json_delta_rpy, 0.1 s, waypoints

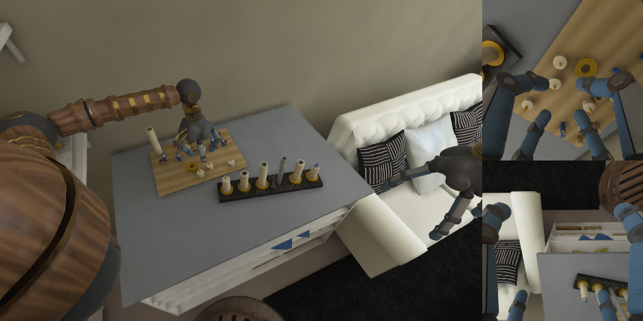R 583 -339 279, 2 -1 -100, 0 100 -1, 195, tips 0 -110 179, 109 0 179, 0 109 179, -109 0 179. L 615 416 126, 0 0 -100, -63 78 0, 63, tips 0 41 179, 41 0 179, 0 -41 179, -41 0 179. Base. Head 22 50. Camera 108 29 806, 59 24 -77, 37 -93 0

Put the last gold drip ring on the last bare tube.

{"right": {"position": {"x": 0.1, "y": 0.3, "z": 0.0}, "rotation": {"roll": 0.1, "pitch": 0.3, "yaw": 0.0}, "ring": {"ring_x": 0.1, "ring_y": 0.0, "ring_z": 0.0}}, "left": {"position": {"x": -13.0, "y": 52.8, "z": -28.4}, "rotation": {"roll": 0.3, "pitch": 0.0, "yaw": 1.1}, "thumb": {"thumb_x": 0.0, "thumb_y": 0.1, "thumb_z": 0.0}, "index": {"index_x": -0.5, "index_y": 0.0, "index_z": 0.1}, "middle": {"middle_x": -0.2, "middle_y": 0.5, "middle_z": 0.1}, "ring": {"ring_x": -1.1, "ring_y": 0.0, "ring_z": -0.2}}, "base": {"forward": 0.0, "left": 0.2, "turn_left": 0.0}, "head": {"pan": -0.2, "tilt": 0.0}}
